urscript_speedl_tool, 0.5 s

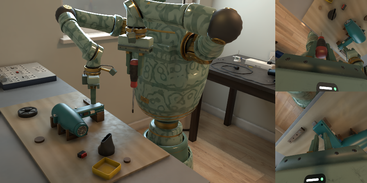R -172 486 1090, -1 100 0, 19 0 -98, 17. L 1 295 921, 0 100 0, -93 0 37, 29. Base. Camera 586, 1 37 93, 100 -4 0

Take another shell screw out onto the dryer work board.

speedl(in_tool([0.000, 0.000, 0.014, 0.00, 0.00, 0.00]), a=5) # right
rq_move(238) # right
speedl(in_tool([0.000, 0.000, 0.000, 0.00, 0.00, 0.00]), a=5) # left
rq_move(252) # left
set_base([0.000, 0.000, 0.000])
